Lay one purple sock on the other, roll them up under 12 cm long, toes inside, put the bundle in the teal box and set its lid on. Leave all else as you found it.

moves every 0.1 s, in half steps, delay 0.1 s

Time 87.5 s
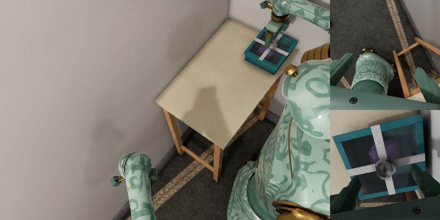C562 R587759465500600501564500577090e646716421 L452750307500600500493500600110e476692239

R541432466
R544440465
R529466478
hold
hold
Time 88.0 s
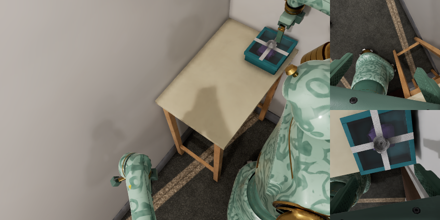C562 R595746458499600501564500577100e653709417 L452750307500600500493500600110e476692239

hold
hold
hold
hold
hold
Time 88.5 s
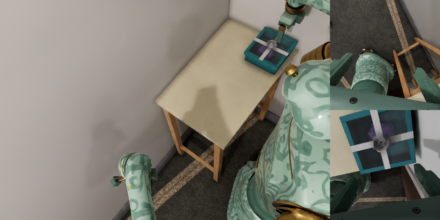C562 R595746458500600501564500577100e653709417 L452750307500600500493500600110e476692239

hold
hold
hold
hold
hold
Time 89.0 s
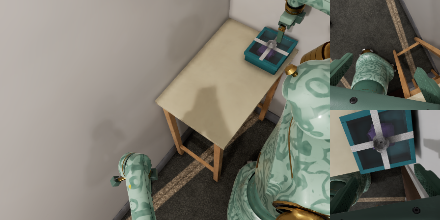C562 R595746458500600500564500577100e653709417 L452750307500600500493500600110e476692239

hold
hold
hold
hold
hold
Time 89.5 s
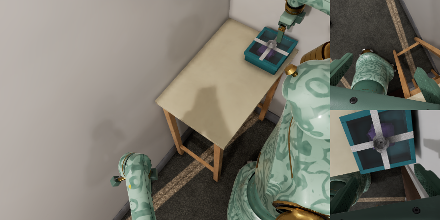C562 R595746458500600500564500577100e653709417 L452750307500600500493500600110e476692239

done
